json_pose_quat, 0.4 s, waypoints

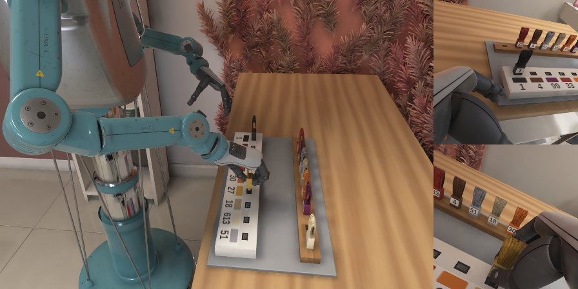R 403 -284 77, 15 32 -94, 97 -23 8, 9, tips 15 36 124, 20 59 125, 4 60 124. L 316 66 98, -27 -75 -60, -95 13 27, 96, tips 15 12 123, 21 -106 124, 4 -106 125. Base. Camera 309 -988 620, 2 85 -53, 100 -5 -3
{"right": {"position": [0.403, -0.284, 0.077], "rotation": [0.078, -0.768, -0.616, -0.159], "gripper": 0.009, "thumb": [0.015, 0.036, 0.124], "index": [0.020, 0.059, 0.125], "middle": [0.004, 0.060, 0.124]}, "left": {"position": [0.316, 0.066, 0.098], "rotation": [0.403, 0.632, -0.634, 0.190], "gripper": 0.096, "thumb": [0.015, 0.012, 0.123], "index": [0.021, -0.106, 0.124], "middle": [0.004, -0.106, 0.125]}, "base": [0.000, 0.000, 0.000]}

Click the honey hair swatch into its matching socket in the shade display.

{"right": {"position": [0.401, -0.284, 0.059], "rotation": [0.079, -0.765, -0.619, -0.158], "gripper": 0.000, "thumb": [0.017, 0.057, 0.115], "index": [0.020, 0.045, 0.119], "middle": [0.004, 0.055, 0.122]}}
